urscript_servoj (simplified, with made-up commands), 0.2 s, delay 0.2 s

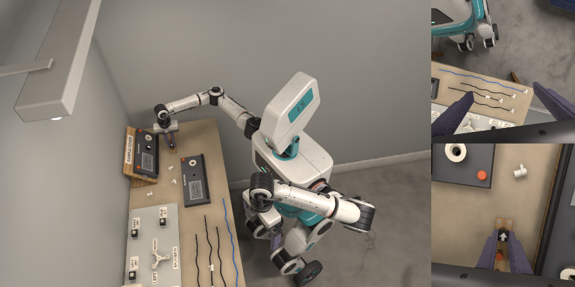R joints 105 88 -99 84 -90 95 -71, 376 -593 43, 0 0 -100, 92 -40 0, 21. L joints 162 34 -124 80 143 -114 39, 360 240 397, 0 0 -100, 0 100 0, 128. Torso joints 307. Base. Camera 640 626 1384, -26 -61 -75, -86 51 -11
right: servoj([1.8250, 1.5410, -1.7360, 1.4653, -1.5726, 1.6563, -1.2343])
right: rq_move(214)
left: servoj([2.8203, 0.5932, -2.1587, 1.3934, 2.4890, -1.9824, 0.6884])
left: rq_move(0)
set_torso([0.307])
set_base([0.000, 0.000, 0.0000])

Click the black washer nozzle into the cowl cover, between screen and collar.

right: servoj([1.8800, 1.5232, -1.6530, 1.4687, -1.5791, 1.7922, -1.0854])
right: rq_move(254)
set_base([0.000, 0.000, 0.0003])
